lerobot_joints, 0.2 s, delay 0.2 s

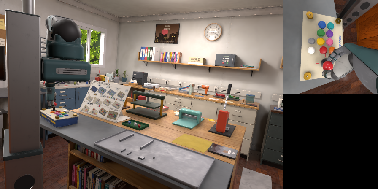R joints -87 71 77 33 -154, 121 578 108, 29 53 -80, -39 -70 -60, 31, tips 15 21 124, 24 67 125, 6 67 125. Torso joints 860. Base. Camera -138 -836 452, 58 80 -16, 82 -57 9
{"j1.pos": -86.8, "j2.pos": 70.6, "j3.pos": 76.6, "j4.pos": 32.6, "j5.pos": -154.3, "grip.pos": 32, "thumb_x.pos": 14.9, "thumb_y.pos": 20.7, "thumb_z.pos": 124.4, "index_x.pos": 23.8, "index_y.pos": 66.9, "index_z.pos": 125.2, "middle_x.pos": 6.5, "middle_y.pos": 66.8, "middle_z.pos": 125.3, "t1.pos": 860.4, "forward.pos": 0.0, "left.pos": 0.0, "turn_left.pos": 0.0}

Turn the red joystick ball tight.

{"j1.pos": -87.8, "j2.pos": 74.1, "j3.pos": 68.2, "j4.pos": 37.6, "j5.pos": -113.4, "grip.pos": 14, "thumb_x.pos": 15.9, "thumb_y.pos": 31.7, "thumb_z.pos": 122.4, "index_x.pos": 23.3, "index_y.pos": 58.6, "index_z.pos": 124.4, "middle_x.pos": 6.5, "middle_y.pos": 62.6, "middle_z.pos": 123.7, "t1.pos": 860.4, "forward.pos": 0.0, "left.pos": 0.0, "turn_left.pos": 0.0}
